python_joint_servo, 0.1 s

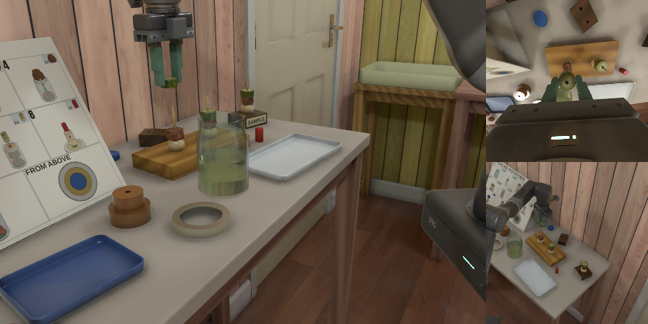R joints 16 48 47 0 85 25, 660 -239 179, 0 0 -100, -66 -75 0, 34. Torso joints 435. Camera 551 628 340, -4 -93 -37, -100 5 -2
arm.servo_j([0.278, 0.835, 0.814, 0.000, 1.492, 0.441])
arm.gripper.move(0.034)
torso.move(0.435)

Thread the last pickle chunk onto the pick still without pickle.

arm.servo_j([0.273, 0.830, 0.848, 0.000, 1.463, 0.445])
arm.gripper.move(0.032)
